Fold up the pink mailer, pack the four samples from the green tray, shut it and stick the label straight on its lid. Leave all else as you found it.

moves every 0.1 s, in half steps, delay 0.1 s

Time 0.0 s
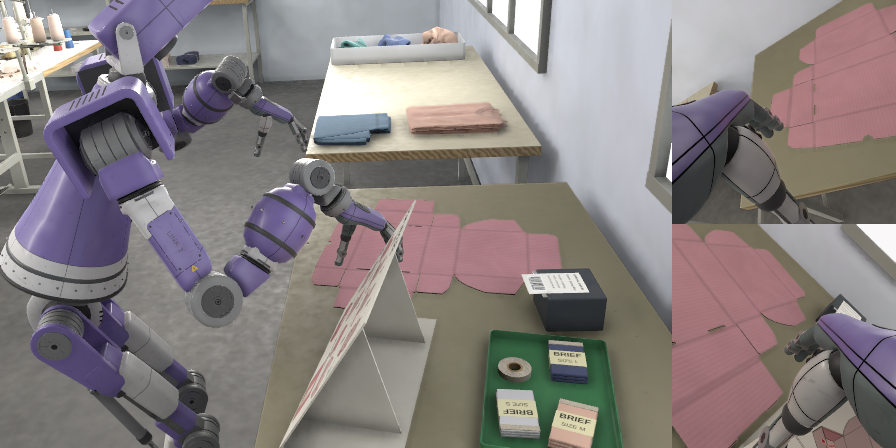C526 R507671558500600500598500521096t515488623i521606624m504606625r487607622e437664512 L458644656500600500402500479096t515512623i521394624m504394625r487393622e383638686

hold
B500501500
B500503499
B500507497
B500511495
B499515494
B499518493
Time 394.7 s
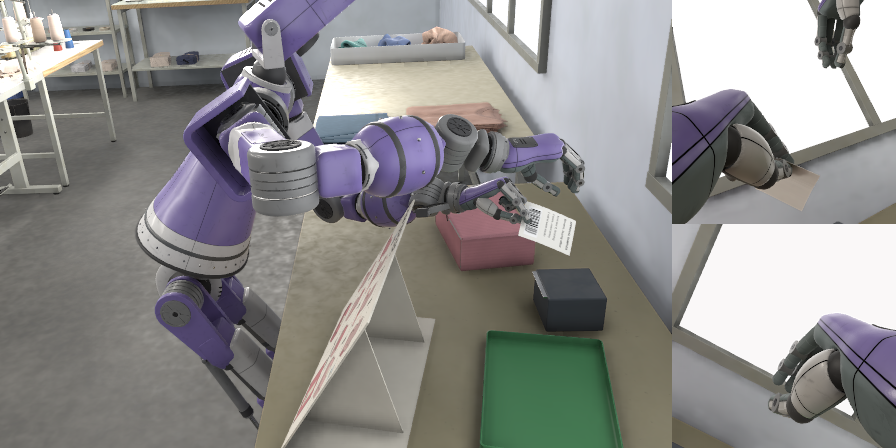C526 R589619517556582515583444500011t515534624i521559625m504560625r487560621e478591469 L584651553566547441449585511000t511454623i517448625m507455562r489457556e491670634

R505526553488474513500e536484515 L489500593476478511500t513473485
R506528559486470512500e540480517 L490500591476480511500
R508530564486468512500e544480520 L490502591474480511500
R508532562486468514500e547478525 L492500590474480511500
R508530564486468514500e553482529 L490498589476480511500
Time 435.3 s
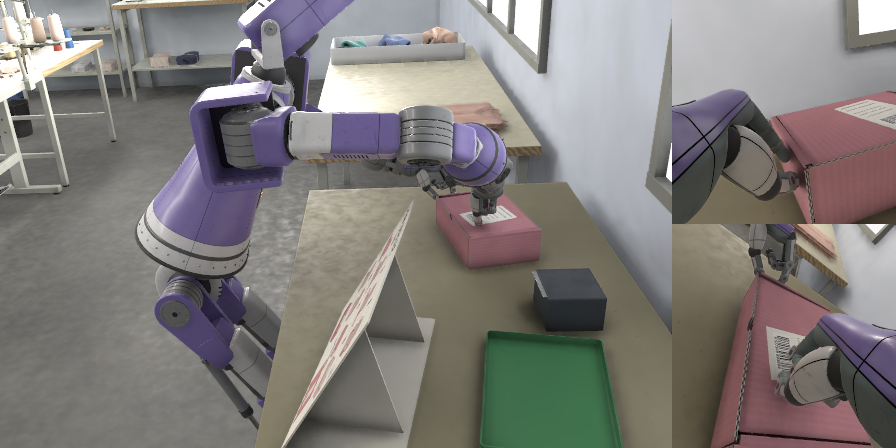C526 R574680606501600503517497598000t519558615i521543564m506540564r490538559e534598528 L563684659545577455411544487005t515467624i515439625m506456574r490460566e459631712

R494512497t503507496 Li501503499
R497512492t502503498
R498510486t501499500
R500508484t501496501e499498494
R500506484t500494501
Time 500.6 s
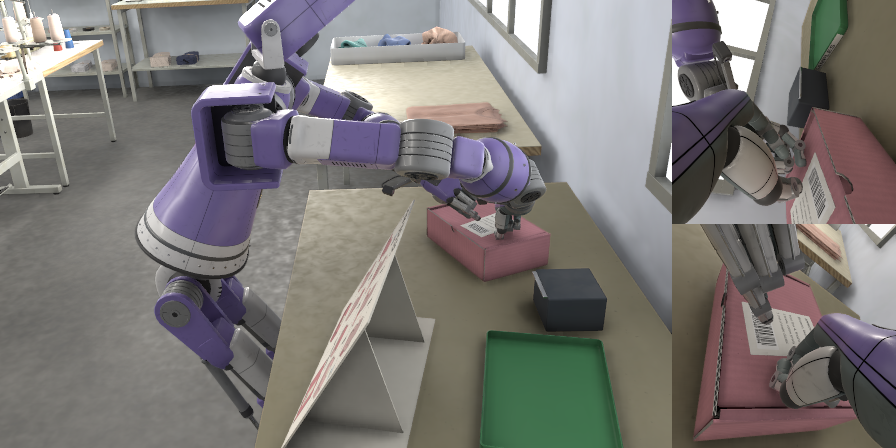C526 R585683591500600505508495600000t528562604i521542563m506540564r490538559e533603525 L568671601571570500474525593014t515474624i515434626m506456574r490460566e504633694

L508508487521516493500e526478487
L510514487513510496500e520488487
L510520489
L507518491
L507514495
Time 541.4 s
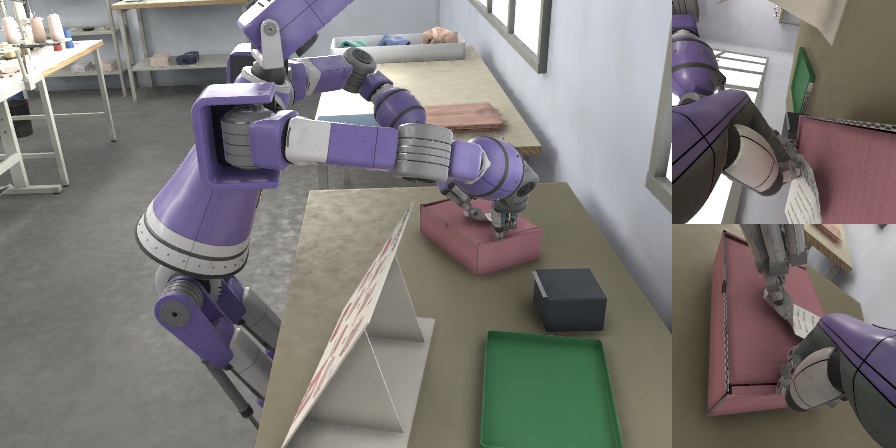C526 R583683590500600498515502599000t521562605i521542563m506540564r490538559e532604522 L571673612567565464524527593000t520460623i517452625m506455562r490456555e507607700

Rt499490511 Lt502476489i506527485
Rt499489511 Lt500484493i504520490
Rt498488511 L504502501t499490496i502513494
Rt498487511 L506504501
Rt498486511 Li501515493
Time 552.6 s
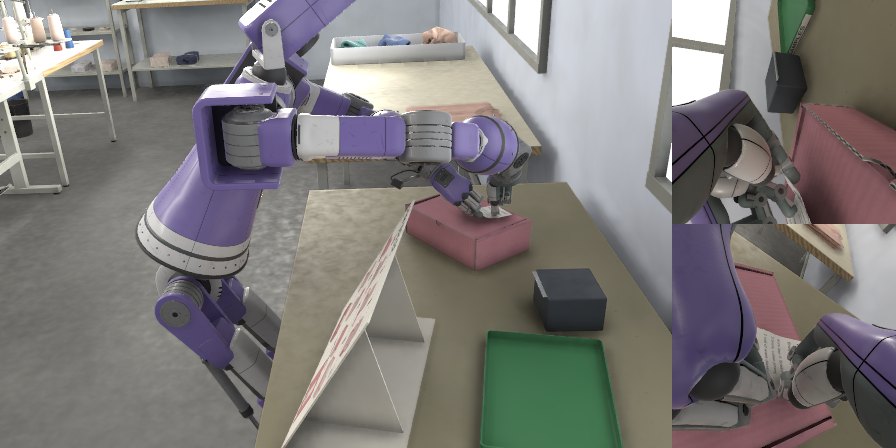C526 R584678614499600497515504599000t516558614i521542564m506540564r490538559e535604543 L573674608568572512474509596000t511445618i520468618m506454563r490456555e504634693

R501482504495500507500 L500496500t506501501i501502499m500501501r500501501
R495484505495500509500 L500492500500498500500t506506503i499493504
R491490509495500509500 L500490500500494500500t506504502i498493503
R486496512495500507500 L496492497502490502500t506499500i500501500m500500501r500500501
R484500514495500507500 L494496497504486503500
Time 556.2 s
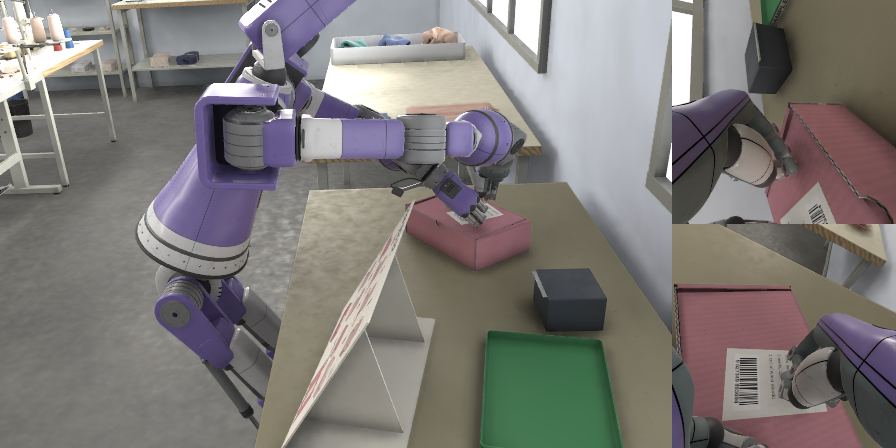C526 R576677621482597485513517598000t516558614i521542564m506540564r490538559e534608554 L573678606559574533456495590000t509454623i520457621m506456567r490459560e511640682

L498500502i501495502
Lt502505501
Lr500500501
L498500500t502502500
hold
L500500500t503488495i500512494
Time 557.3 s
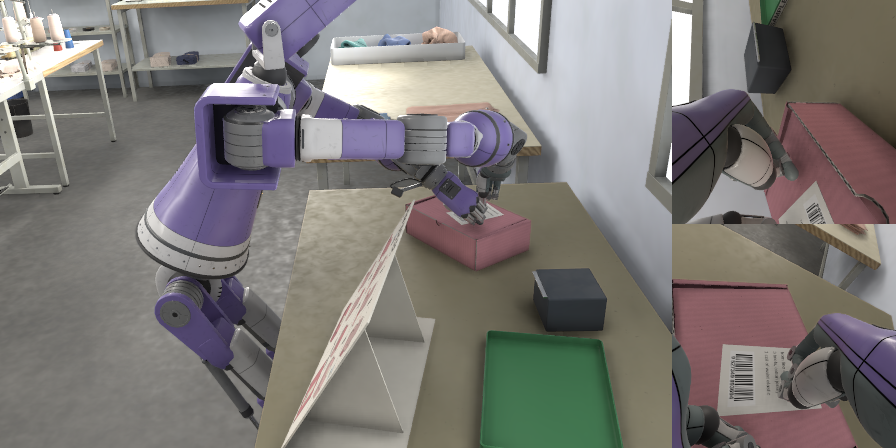C526 R578677621486598488514514598000t516558614i521542564m506540564r490538559e535608552 L573678606559574533456495590000t508448619i520465616m506456566r490458558e510640682

R528500486510500487500 L500508498r500499498
R526502485508500489500 Lm500500501r500500501
R522506483 Lt502506502r500501502
R520508485 Li503489505m500500503r500501503
R522508487 Lt502505502m500500503
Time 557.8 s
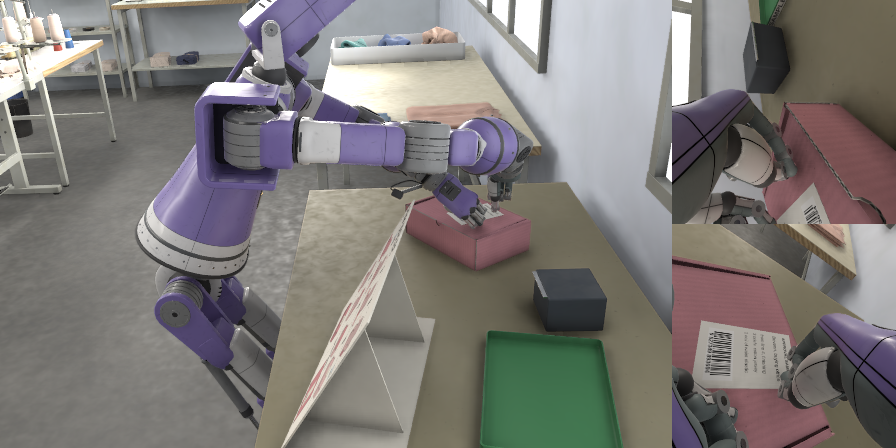C526 R585677617497600495515506599000t516558614i521542564m506540564r490538559e535610546 L573679606559574533456495590000t508455623i520461617m506456565r490458557e510640682

R518506488 Lr500501502
R513506490
R509504493
hold
hold
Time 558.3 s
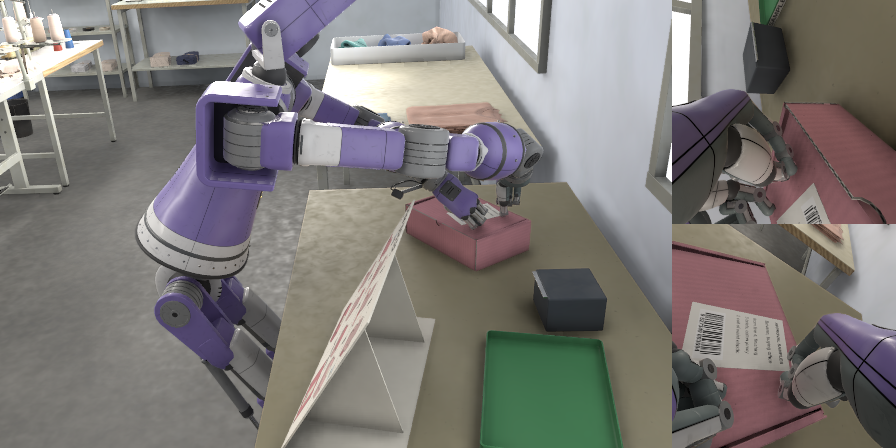C526 R589679614496600495515506599000t516558614i521542564m506540564r490538559e534612548 L573679606559574533456495590000t508456624i520460617m506456568r490459560e510640682

Lt501504501
hold
Li503490506
R502498500
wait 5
R500502500 Li504490505
R500504500
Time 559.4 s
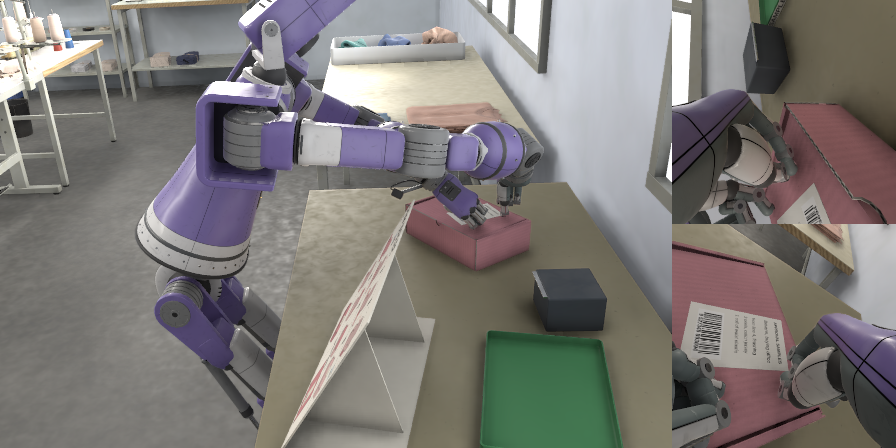C526 R590679614497600495515506599000t516558614i521542564m506540564r490538559e534612548 L573679606559574533456495590000t507457624i520460617m506456568r490459560e510640682

hold
R502504500
R502504500
R500504500
R500504498t501503498 Lt501503501
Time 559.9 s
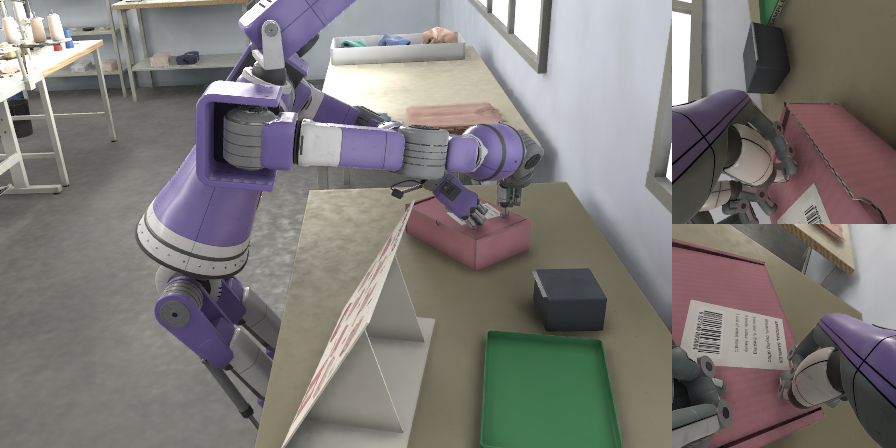C526 R590679614496600495515506599000t516558614i521542564m506540564r490538559e534613549 L573679606559574533456495590000t507457624i521460617m506456568r490459560e510640682

R500500500t504501499 L500500500500500500500i503490505
R500500500t505499500
Rt504499500
Rt499503498 Lt501501501
Rt496504499
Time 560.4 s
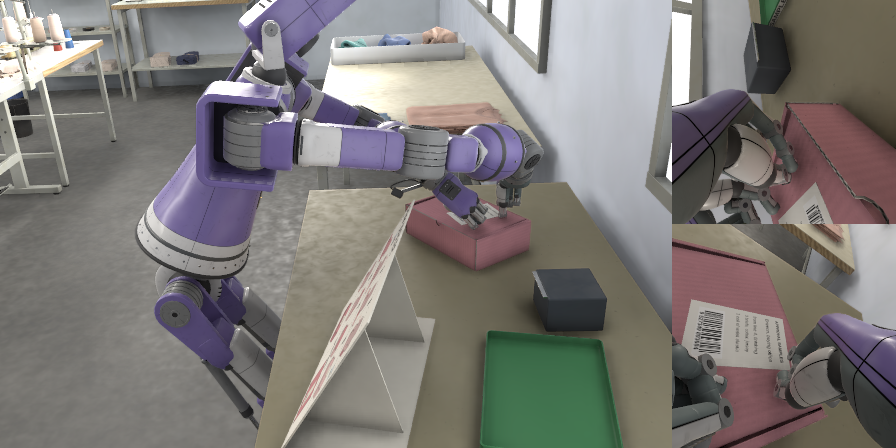C526 R590680614497600495515506599000t521557613i521542564m506540564r490538559e534613549 L573678606559574533456495590000t508459624i522457618m506456568r490459560e510640682

Li502494504
Lt502495498i502498502r500500501
Rt500503498 L502506498t503482492i502510496r500499500
Rt503501499 L502508498t505472484i506518490m500500499r500499499
Rt503498500 L502508498t504478488i507516491m500500497r500499497
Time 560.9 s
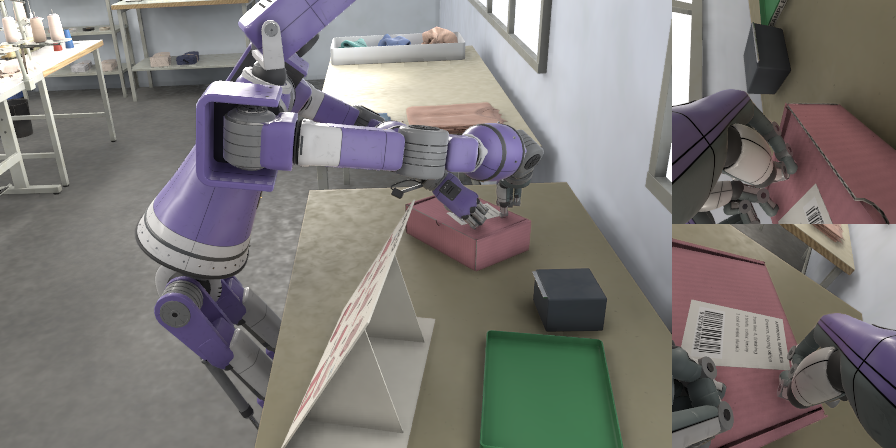C526 R590680614496600495515506599000t517558613i521542564m506540564r490538559e534613549 L573679605559574533456495590000t507452622i519460618m506456568r490458560e511640682

Rt501502498 L502506498t504493497i505505497m500500497
R498500502 L500504500t502505504i504492504m500500497r500499497
R497502506t497504498 Lt501512507i503484507m500500497
R497502508t497503499 Lt501512506i503484507r500499498
R497502508t497502500 Lm500501500r500500501
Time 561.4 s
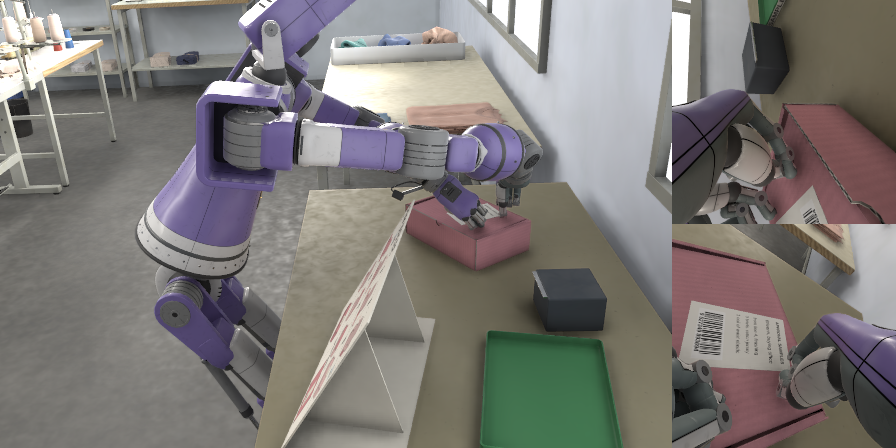C526 R589680615496600495515506599000t518558613i521542563m506540564r490538559e534613549 L573679605559574533456495590000t508452623i520463615m506454564r490457556e510641682

R497500506t498502500 Li504488506m500501502r500501502
R497500508t501504497 Lm500501503r500501503
R497502508t504502499 Li504490506m500501503
R497502508t504501499 Lt502502501r500501502
R497502510t504500499
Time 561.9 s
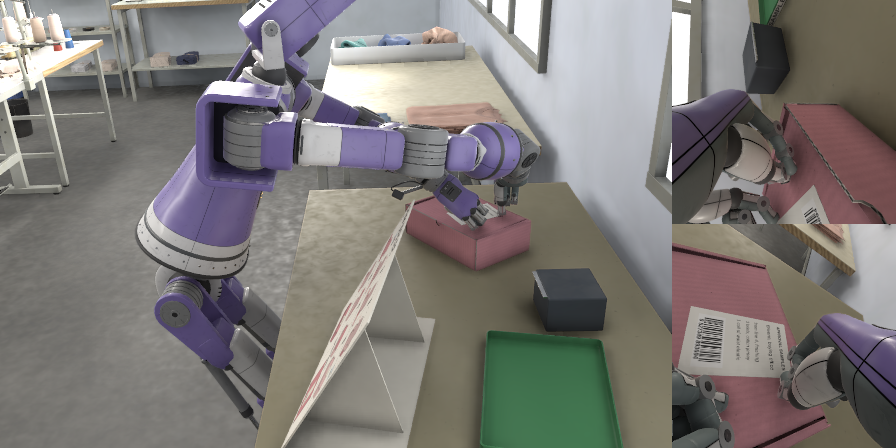C526 R589680616497600495515506599000t517557613i521542564m506540564r490538559e534613550 L573679605559574533456495590000t507458625i520460616m506456567r490458559e510641682

R494502513t503500499 Lm500500501
R494502511
R494502511t502504498
Rt502506496
Rt502508495
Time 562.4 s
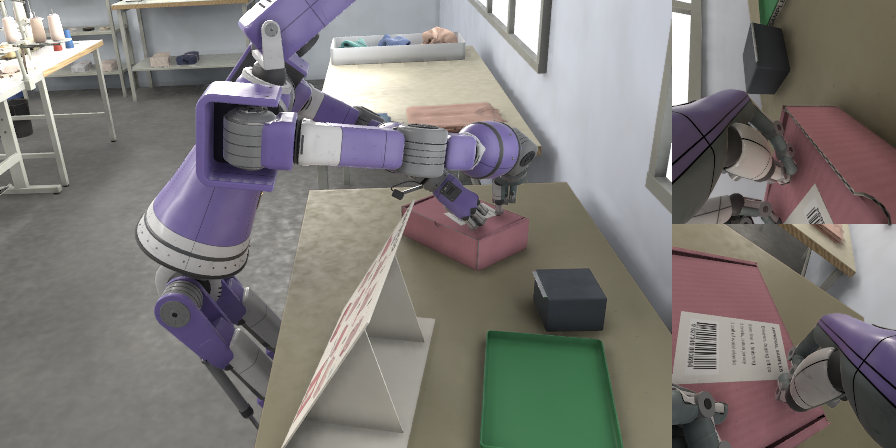C526 R588679618497600495515506599000t518555614i521542564m506540564r490538559e534613551 L573679605559574533456495590000t507459625i521460616m506456567r490459560e511641682

Rt503510494
Rt503512493
Rt502508495
Rt497502500
Rt495500501
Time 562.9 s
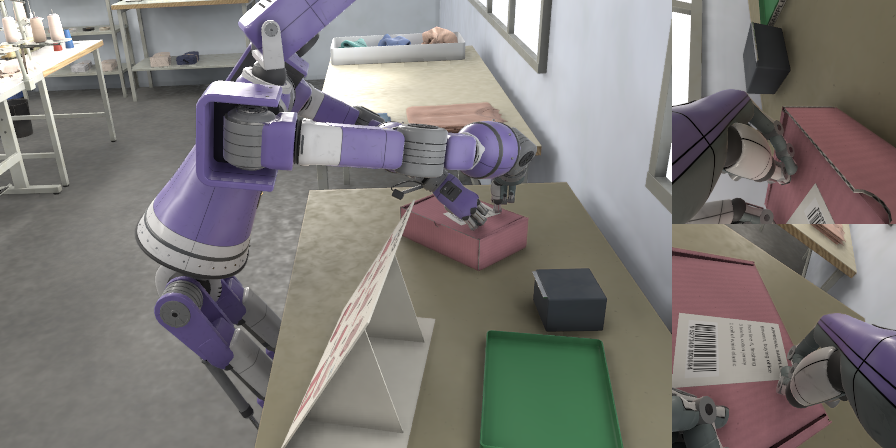C526 R587680619497600495515506599000t520561610i521543563m506540564r490538559e534613551 L573679605559574533456495590000t507459625i521460616m506456568r490459560e511641682

R500502498t495500501
Rt497501501
Rt500502499 Li503491505
R502502498t504501499
Rt503498500
Rt502496501
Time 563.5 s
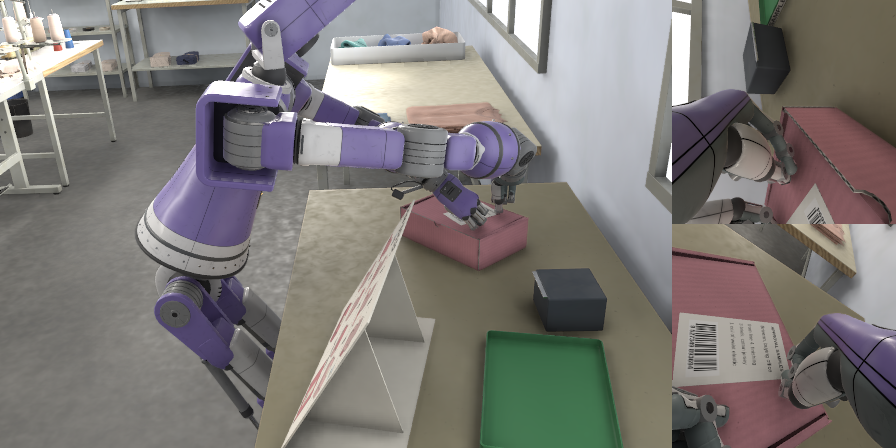C526 R588680618497600495515506599000t517559612i521543564m506540564r490538559e534613551 L573679605559574533456495590000t507459625i521460616m506456568r490459560e511641682

R500504500
R500506500t500497500
Rt499499499 L500508502
R500506500t500501498 L497508506
Rt501505496 L492508511
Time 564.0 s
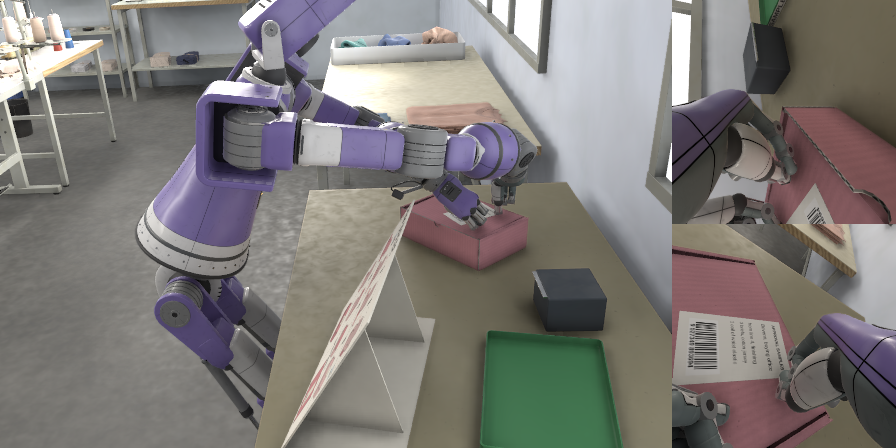C526 R587680618497600495515506599000t519557611i521542563m506540564r490538559e534613551 L573679605559573533456495590000t507459625i521460616m506456568r490459560e510641682

Rt502508494 L490508515
Rt503510493 L488510517
Rt499504500 L487510518i502494504
Rt496501502 L489512521t502500500
Rt495500503 L489512521
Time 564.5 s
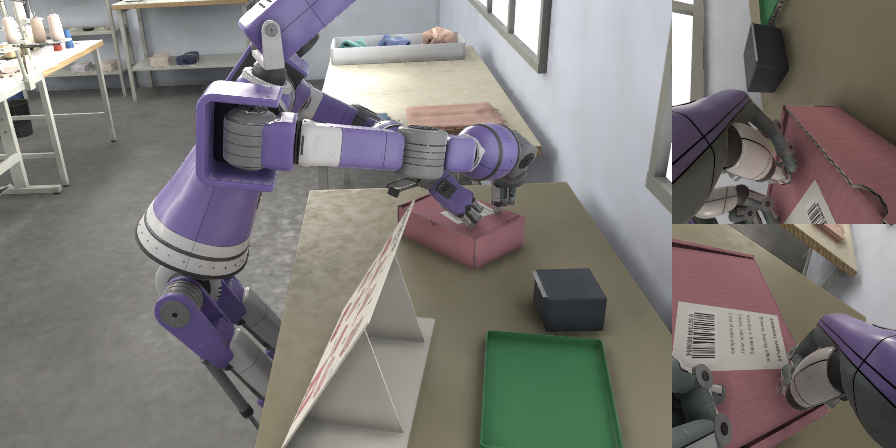C526 R587681618496600495515506599000t519561609i521543563m506540564r490538559e534613551 L571678608560573533456495590000t508459625i522457618m506456568r490459560e508640685

R502502500t497500502 L491512521t502496499i502498502m500500501r500500501
Rt502501501 L493510519t501500500i501494503m500500499r500499499
Rt503502499 L494510515i501495503r500500499
Rt502502498 L496504512t502501501m500500499
Rt501500499 L499494508t502496499i501500502m500500501r500501501
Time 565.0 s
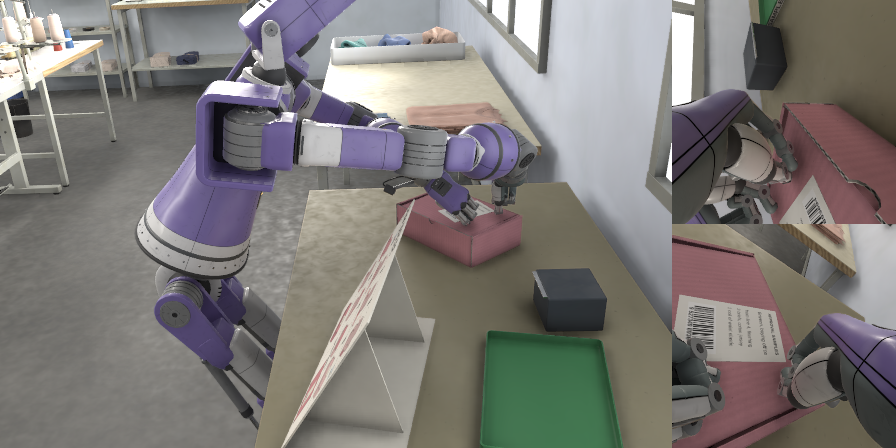C526 R588680618497600495515505599000t519561610i521543564m506540564r490538559e534613551 L569678611560574532456496590000t509459625i522455619m506456567r490458559e506639688

R500498500t500499499 L501486504t503483493i501512495m500500501r500500501
R500490500 L502478500t504472485i504522488m500500499r500499499
R500482500t500501499 L500474498t504477487i506521487m500500497r500499497
R500476500t497502501 L500480498t505490496i506508495
R500474500t496502501 L502486498t503502503i504495502m500500497r500499497
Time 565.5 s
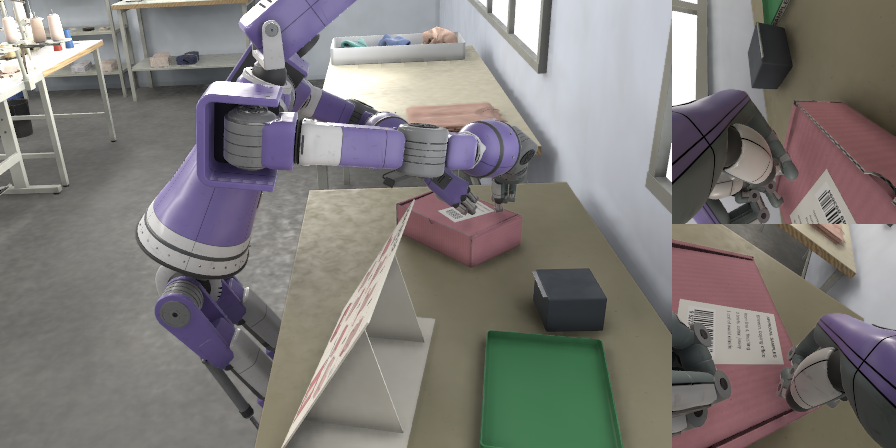C526 R588678618496600495515506599000t519559610i521542563m506540564r490538559e534612550 L569674612559574533456495590000t508446619i520466615m506455566r490458558e507637689

R500480500t496502501 Lt502511506i503487506
R500488500t497502501 Lt502510505i504487505
Li503490504m500501500r500500501
Rt498502500 Li500496501m500501502r500501503
Lt501496499i499503500m500501503r500501504
